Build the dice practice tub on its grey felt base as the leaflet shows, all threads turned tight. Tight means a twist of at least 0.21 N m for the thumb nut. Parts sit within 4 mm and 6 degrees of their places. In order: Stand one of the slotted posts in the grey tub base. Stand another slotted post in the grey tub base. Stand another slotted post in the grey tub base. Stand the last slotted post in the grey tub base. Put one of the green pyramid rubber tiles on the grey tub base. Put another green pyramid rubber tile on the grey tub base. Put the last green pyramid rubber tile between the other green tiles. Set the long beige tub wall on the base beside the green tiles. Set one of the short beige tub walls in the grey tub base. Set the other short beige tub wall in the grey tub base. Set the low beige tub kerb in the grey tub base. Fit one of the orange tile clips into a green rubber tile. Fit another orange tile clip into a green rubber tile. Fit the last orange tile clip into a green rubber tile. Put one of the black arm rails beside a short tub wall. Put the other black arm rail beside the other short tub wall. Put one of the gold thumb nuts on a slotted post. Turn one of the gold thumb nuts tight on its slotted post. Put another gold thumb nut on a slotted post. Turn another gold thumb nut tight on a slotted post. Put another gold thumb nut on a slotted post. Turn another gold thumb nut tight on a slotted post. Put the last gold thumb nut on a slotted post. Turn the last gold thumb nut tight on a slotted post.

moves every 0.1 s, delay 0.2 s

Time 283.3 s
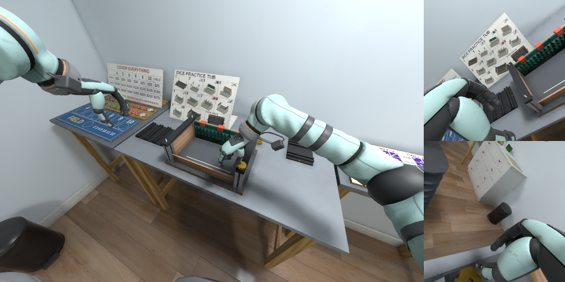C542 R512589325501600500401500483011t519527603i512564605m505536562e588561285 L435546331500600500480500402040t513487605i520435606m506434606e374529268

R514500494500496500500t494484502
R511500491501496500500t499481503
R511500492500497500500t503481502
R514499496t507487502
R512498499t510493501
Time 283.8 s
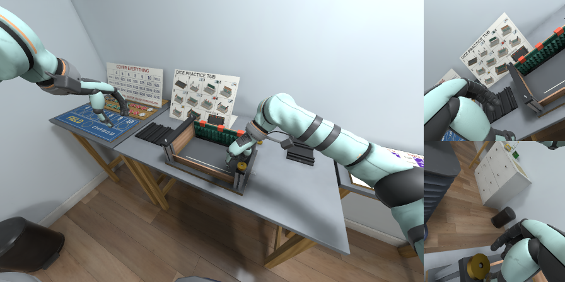C542 R518589323500600500403500475025t503513604i512564605m505536562e591561282 L435546330500600500480500402040t513487605i520435606m506434606e374528267

Rt506503500
R501499500t504506500
Rt501507500
hold
R498498497
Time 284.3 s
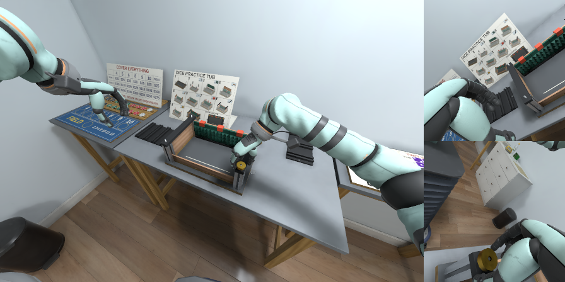C542 R520589324500600500403500475025t512512605i512564605m505536562e592561282 L435546331500600500480500402040t513487605i520435606m506434606e374528267

R493498495
R492499493
R495499490
R496499488
R494499487t502507500
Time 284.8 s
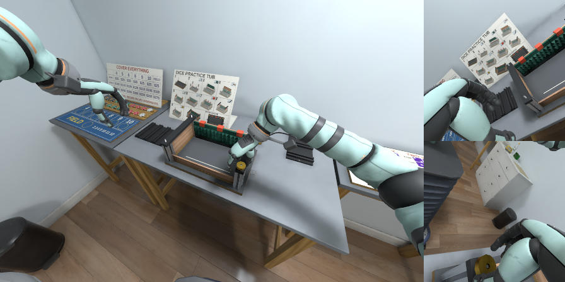C542 R518589322501600500403501475028t511509605i512564605m505536562e591561282 L435546330500600500480500402040t513487605i520435606m506434606e373528267

R490499490t502510499
R486499494t501511499
R485499500t499512499
R486499508
R491499513
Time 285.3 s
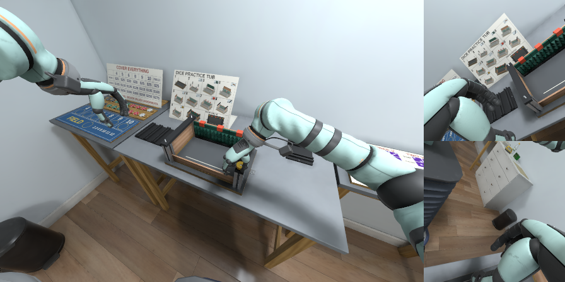C542 R513590318501600500403501475025t516513605i512564605m505536562e591562283 L435546331500600500480500402040t513487605i520435606m506434606e373528267

R499499515t494502500
R506499513t496499500
R512499509t497497500
R514498504t499495500
R515499498t500493501
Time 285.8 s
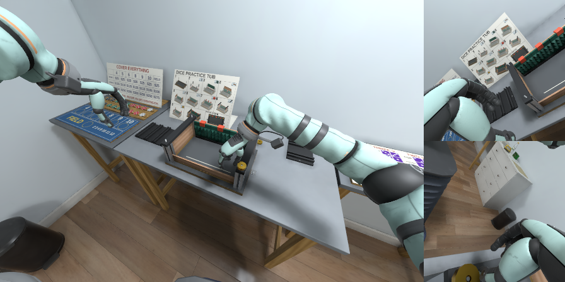C542 R512590325500600500403500475016t511522604i512564605m505536562e586561285 L435546330500600500480500402040t513487605i520435606m506434606e374528267

R513499493t502491501
R510499490t505491501
R507499487t508492501
R504499485t511495501
R499499485t512499501
